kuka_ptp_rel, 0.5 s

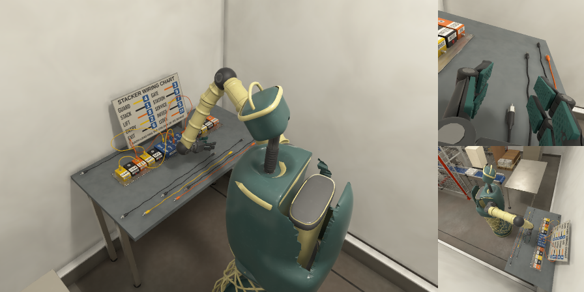R joints 117 24 17 106 -95 -93 -11, 652 -466 948, -15 -91 -38, -98 17 -3, 60. Torso joints 724. Base. Camera -263 829 2212, 42 -65 -63, -83 -55 1

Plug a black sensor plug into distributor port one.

PTP_REL {A1 -0.41, A2 -0.13, A3 -0.85, A4 0.25, A5 -0.68, A6 0.22, A7 -1.62}
